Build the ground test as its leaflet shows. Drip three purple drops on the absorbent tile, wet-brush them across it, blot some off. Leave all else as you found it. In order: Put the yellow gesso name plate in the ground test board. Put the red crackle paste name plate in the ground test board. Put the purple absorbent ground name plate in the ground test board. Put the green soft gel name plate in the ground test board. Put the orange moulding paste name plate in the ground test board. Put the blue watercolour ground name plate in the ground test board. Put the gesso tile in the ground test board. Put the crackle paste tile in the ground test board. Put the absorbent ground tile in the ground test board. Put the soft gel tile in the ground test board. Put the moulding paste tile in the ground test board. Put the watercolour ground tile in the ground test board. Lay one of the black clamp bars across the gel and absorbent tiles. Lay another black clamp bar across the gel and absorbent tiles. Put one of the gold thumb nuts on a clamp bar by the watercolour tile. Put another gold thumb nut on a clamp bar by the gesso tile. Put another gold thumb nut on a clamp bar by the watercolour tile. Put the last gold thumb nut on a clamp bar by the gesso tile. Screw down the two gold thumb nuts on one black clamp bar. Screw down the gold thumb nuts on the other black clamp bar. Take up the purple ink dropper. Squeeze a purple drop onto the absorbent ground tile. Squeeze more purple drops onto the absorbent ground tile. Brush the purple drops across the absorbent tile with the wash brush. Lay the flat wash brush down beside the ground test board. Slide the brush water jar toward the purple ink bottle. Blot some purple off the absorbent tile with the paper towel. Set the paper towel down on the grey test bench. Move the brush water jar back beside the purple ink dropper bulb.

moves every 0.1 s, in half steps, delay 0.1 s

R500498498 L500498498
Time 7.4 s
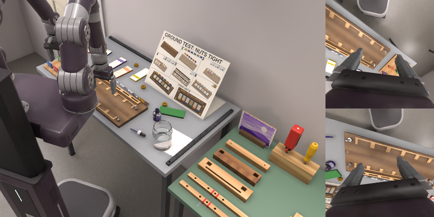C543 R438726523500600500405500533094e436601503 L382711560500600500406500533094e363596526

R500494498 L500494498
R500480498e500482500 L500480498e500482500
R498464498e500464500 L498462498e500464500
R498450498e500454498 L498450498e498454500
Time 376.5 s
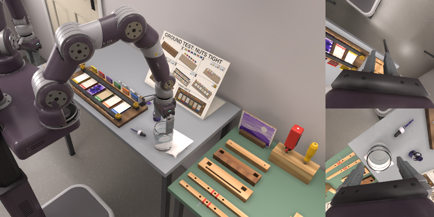C543 R509722464501600500456500590093e479603449 L349713560501600500406501534026e350590536

L500500496
hold
R500500498
hold
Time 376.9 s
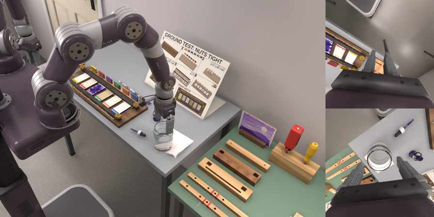C543 R509722463501600500456500590093e479603449 L349713559501600500406501534026e351590536

hold
R498500498
R498506496
R500510496500498500500
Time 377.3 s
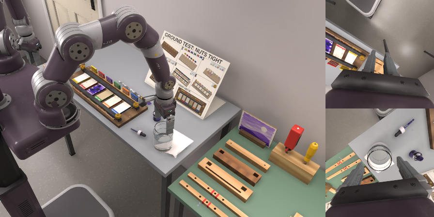C543 R509722463501600501456500590093e479603449 L349713559501600500406501534026e351590536

R500510496
R500510498
R498510498498500500500
R498510498
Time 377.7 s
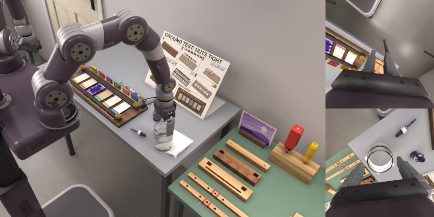C543 R509725463501600500455500589093e480605449 L349713559501600500406501534026e351590536

R498510498
R500510498
R500510498
R500510498
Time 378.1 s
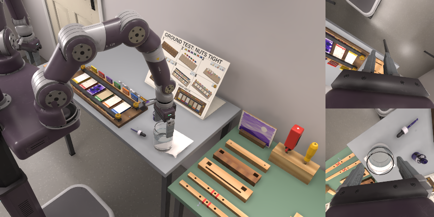C543 R509727463500600499455501589093e481607450 L349713559501600500406501534026e351590536

R498510498
R498510498
R500510500
R500510500
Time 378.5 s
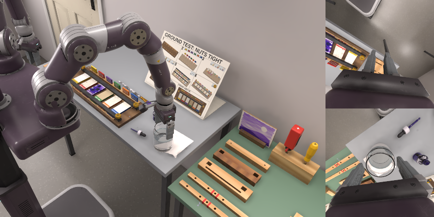C543 R509730463500600499455501589093e482609450 L349713559501600500406501534026e351590536

hold
hold
L498498498
hold
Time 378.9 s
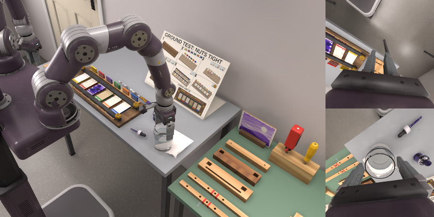C543 R509731463501600499455501589093e483610451 L349713559501600500406501534026e351590536

R498498498500500500460
R498498498500500500460
R498500498502500500460
R498502498500500500460
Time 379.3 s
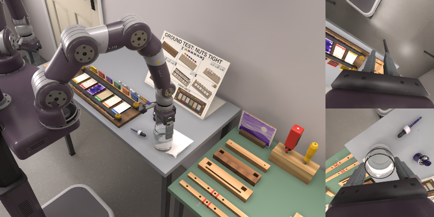C543 R509731463501600499455501589079e482610450 L349713559501600500406501534026e350590536

R500504498500500500490
R500504498500500500490
R498504496500500500490
R498494498
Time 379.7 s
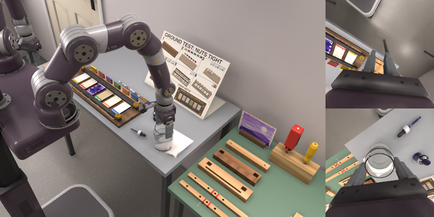C543 R509730463501600500455501589078e482610450 L349713559501600500406501534026e351590536

R498484500
R493480511500500500490
R489476529500500500490
R482482545500500500490
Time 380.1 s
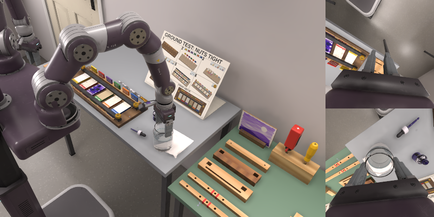C543 R508728465501600500455500590074e480607452 L349713559501600500406501534026e350590536

R479486554
R479490558
R481494559
R481498553
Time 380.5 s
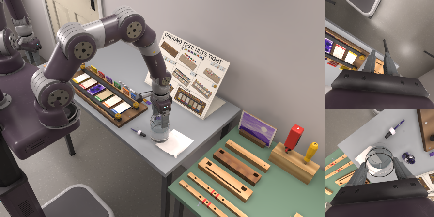C543 R505726475500600499455501589074e477607457 L349713559501600500406501534026e350590536

R482502543
R490508525
R495514510
R500508500
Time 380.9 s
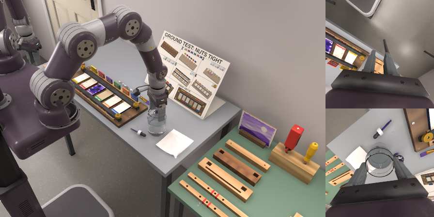C543 R502728484501600500455501589074e475609463 L349713559501600500406501534026e350590536

hold
hold
hold
R498496498
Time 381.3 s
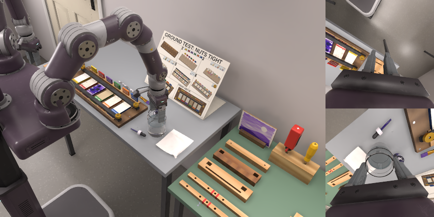C543 R502730485501600500455500589074e475611464 L349713559501600500406501534026e350590536

R498500498
R498502498
R498494498
hold
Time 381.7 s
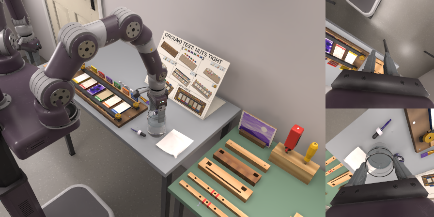C543 R502730485501600500455500589074e475611464 L349713559501600500406501534026e350590536

hold
R500496498
hold
hold
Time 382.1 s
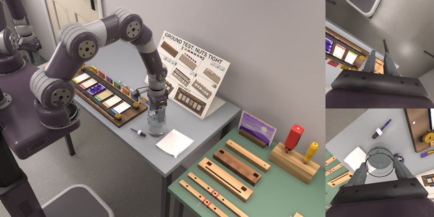C543 R502730485501600500455500589074e475611464 L349713559501600500406501534026e350590536

hold
R498498498
R498500498
R498502498
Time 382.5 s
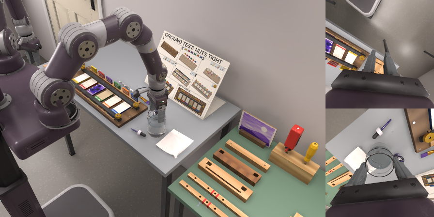C543 R502730485501600500455500589074e475611464 L349713559501600500406501534026e350590536

R500496498
hold
hold
hold
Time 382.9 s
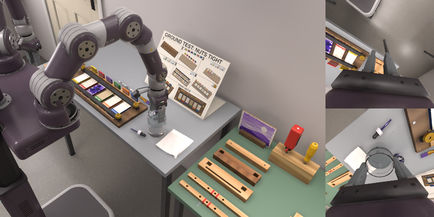C543 R502730485500600500455500589074e475611464 L349713559501600500406501534026e350590536

hold
hold
R498498500500500500520
hold
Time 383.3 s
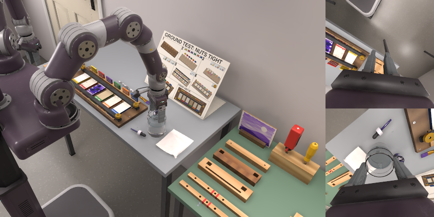C543 R502730485501600500455500589074e475611464 L349713559501600500406501534026e350590536

R498500498
hold
R500498498
R500480498
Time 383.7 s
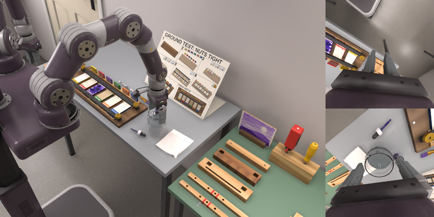C543 R502730485501600500455500589094e475611464 L349713559501600500406501534026e350590536

R500456496500498500484
R518440479500488500500
R542438459500474500474
R567468442502462502500
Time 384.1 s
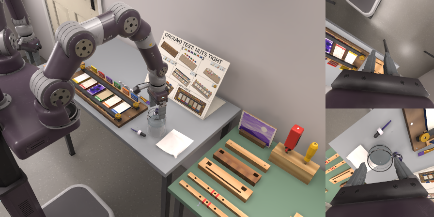C543 R503722483501600500452501588078e474605461 L349713559501600500406501534026e350590536

R582510429500454502491
R574560438500460500500
R550596454498470500500
R526606472498482498500
